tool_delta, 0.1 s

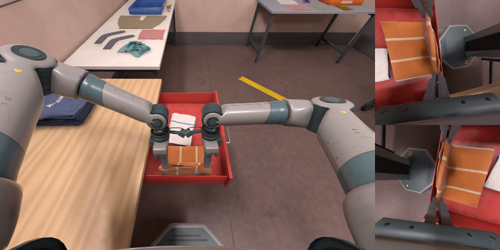R 86 630 301, 1 98 -21, -2 21 98, 7. L -97 631 294, 1 98 -22, 2 -22 -98, 5. Base. Head 0 50. Camera 1434, 0 77 64, 100 0 0

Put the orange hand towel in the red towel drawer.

R501521510512500501497 L499478509489499501495 B500500500
